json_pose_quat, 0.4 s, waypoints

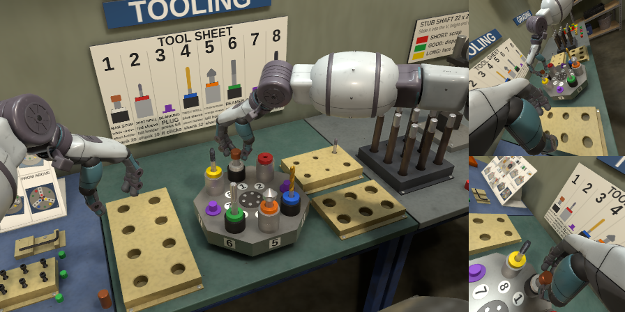R 900 -1 156, 0 -2 -100, 87 49 -1, 30, tips 21 33 153, 34 83 155, 8 83 154. L 727 332 247, 0 1 -100, -53 85 0, 56, tips 21 -20 153, 34 -96 155, 9 -96 155. Base. Camera 63 318 766, 77 -29 -57, -37 -93 -4
{"right": {"position": [0.900, -0.001, 0.156], "rotation": [0.007, 0.504, 0.864, -0.009], "gripper": 0.030, "thumb": [0.021, 0.033, 0.153], "index": [0.034, 0.083, 0.155], "middle": [0.008, 0.083, 0.154]}, "left": {"position": [0.727, 0.332, 0.247], "rotation": [0.003, -0.273, 0.962, 0.002], "gripper": 0.056, "thumb": [0.021, -0.020, 0.153], "index": [0.034, -0.096, 0.155], "middle": [0.009, -0.096, 0.155]}, "base": [0.000, 0.000, 0.000]}

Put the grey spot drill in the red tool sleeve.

{"right": {"position": [0.901, -0.021, 0.194], "gripper": 0.032, "thumb": [0.022, 0.032, 0.153], "index": [0.034, 0.084, 0.155], "middle": [0.009, 0.084, 0.154]}, "left": {"middle": [0.009, -0.097, 0.155]}}
